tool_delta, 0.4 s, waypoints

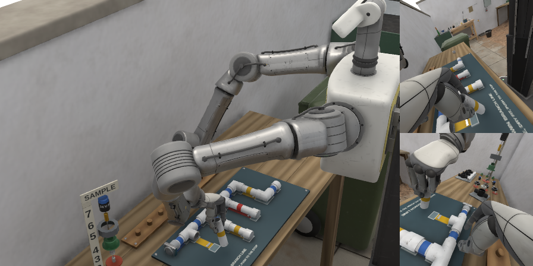R -78 1166 1392, 29 94 -19, -56 1 -83, 16, tips 15 28 135, 16 74 136, 7 47 80, -11 44 71. L 23 1130 1257, 17 98 -11, -54 0 -84, 12, tips 15 -29 134, 17 -65 135, 7 -48 68, -11 -46 60. Base. Camera 1245, -2 52 85, 100 4 0

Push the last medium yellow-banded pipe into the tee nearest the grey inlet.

R491561523499501500499t500500500i500500500m500500500r500501500 L514505534500502501488t501485496i502515495m500500500r500501501 B500500500
